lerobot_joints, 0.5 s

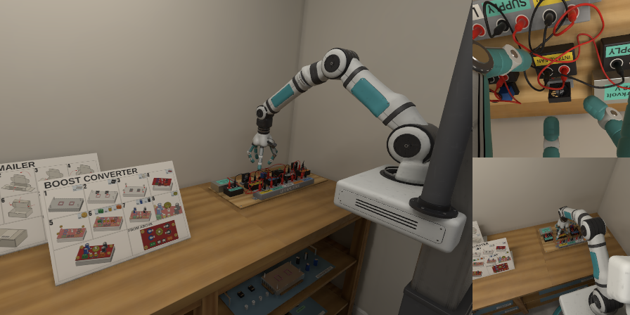R joints -1 45 81 -8 48 -19, 719 -18 191, 12 -10 -99, 90 43 6, 69, tips 0 -42 145, 112 -36 130, 25 35 146, -25 35 146, -113 -37 129. Torso joints 814. Base. Camera -201 865 570, 76 -59 -28, -61 -79 4
{"j1.pos": -0.6, "j2.pos": 44.7, "j3.pos": 80.9, "j4.pos": -8.0, "j5.pos": 48.0, "j6.pos": -19.3, "grip.pos": 44, "thumb_x.pos": 0.0, "thumb_y.pos": -42.4, "thumb_z.pos": 145.4, "index_x.pos": 111.8, "index_y.pos": -36.3, "index_z.pos": 130.2, "middle_x.pos": 25.1, "middle_y.pos": 35.0, "middle_z.pos": 145.7, "ring_x.pos": -25.1, "ring_y.pos": 34.7, "ring_z.pos": 145.7, "little_x.pos": -112.8, "little_y.pos": -36.7, "little_z.pos": 129.2, "t1.pos": 813.9, "forward.pos": 0.0, "left.pos": 0.0, "turn_left.pos": 0.0}

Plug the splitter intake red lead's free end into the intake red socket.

{"j1.pos": -0.8, "j2.pos": 23.9, "j3.pos": 111.1, "j4.pos": -9.5, "j5.pos": 39.2, "j6.pos": -17.1, "grip.pos": 44, "thumb_x.pos": 0.0, "thumb_y.pos": -42.6, "thumb_z.pos": 145.3, "index_x.pos": 113.7, "index_y.pos": -37.0, "index_z.pos": 128.8, "middle_x.pos": 24.5, "middle_y.pos": 34.2, "middle_z.pos": 145.5, "ring_x.pos": -24.9, "ring_y.pos": 34.7, "ring_z.pos": 145.9, "little_x.pos": -112.7, "little_y.pos": -36.6, "little_z.pos": 129.2, "t1.pos": 813.9, "forward.pos": 0.0, "left.pos": 0.1, "turn_left.pos": 0.0}
